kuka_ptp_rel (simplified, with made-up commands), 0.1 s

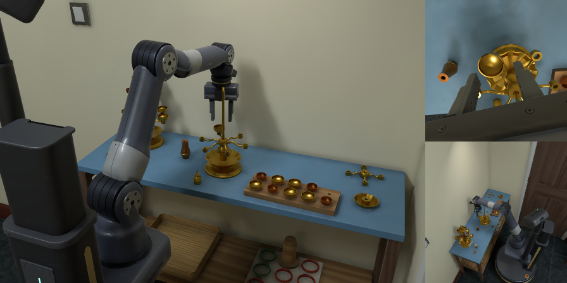R joints 11 37 59 0 84 -21, 577 -103 164, 0 0 -100, 18 -98 0, 50. Torso joints 329. Base. Camera -704 -574 774, 83 33 -46, 36 -93 -1

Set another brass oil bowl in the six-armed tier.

PTP_REL {A1 1.39, A2 0.23, A3 -3.10, A4 -0.12, A5 3.41, A6 -2.33}
